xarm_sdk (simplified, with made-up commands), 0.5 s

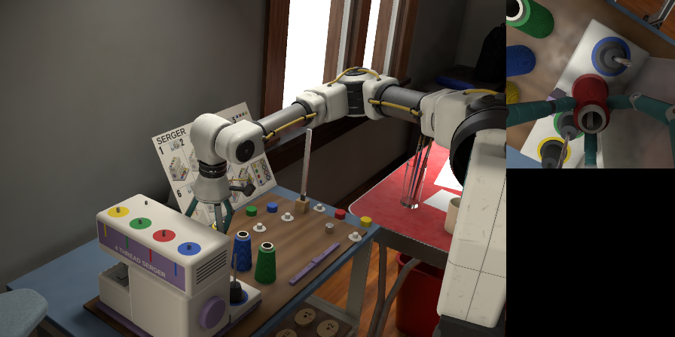R 556 -158 925, 0 0 -100, 24 97 0, 39, tips 0 -26 199, 23 13 200, -21 12 200. Base. Camera 67 786 1668, 35 -83 -44, -91 -41 4
arm.set_servo_cartesian([556.3, -157.8, 925.0, 179.8, 0.0, 166.3])
arm.set_gripper_position(188)
arm.move_thumb(0.0, -25.7, 198.7)
arm.move_index(23.2, 13.5, 199.8)
arm.move_middle(-21.3, 12.4, 199.6)
base.move(0.0, 0.0, 0.0)

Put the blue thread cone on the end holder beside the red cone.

arm.set_servo_cartesian([552.0, -196.7, 974.5, 179.8, 0.0, 166.3])
arm.set_gripper_position(301)
arm.move_thumb(0.0, -36.5, 198.7)
arm.move_index(32.9, 19.1, 199.2)
arm.move_middle(-32.5, 19.2, 198.9)
base.move(0.0, -0.2, 0.0)
